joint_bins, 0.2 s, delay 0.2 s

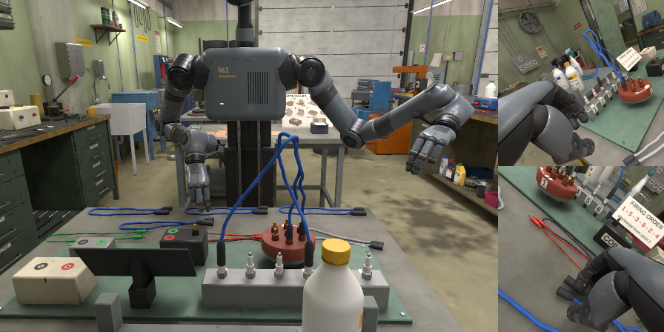R joints -36 33 -42 138 -19 -57 37, 300 -118 54, -1 7 -100, 98 19 0, 24, tips 17 26 124, 25 67 125, 6 67 125, -13 40 67. L joints -9 35 44 108 91 -92 -37, 422 470 221, 17 -39 -90, -82 45 -35, 24, tips 17 -27 124, 25 -67 124, 6 -67 124, -13 -40 67. Torso joints 724. Base. Camera 1281 106 473, -96 -8 -28, -8 100 -1

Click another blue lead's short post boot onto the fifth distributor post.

128 120 132 110 113 158 138 65 128 128 128 128 128 128 128 128 128 128 128 128 128 128 128 128 128 128 128 63 128 128 128 128 128 128 128 128 128 128 128 128 128 128 128 128
